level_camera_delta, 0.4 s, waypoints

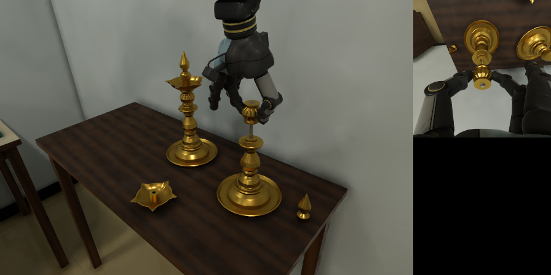R 88 267 574, 17 97 17, -63 -2 78, 37, tips 0 -31 175, 30 98 176, 0 29 178, -30 102 174. Camera 522, -2 50 86, 100 4 0

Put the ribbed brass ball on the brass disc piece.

R499539499500500500485t500520493i500500500m500468487r500506496
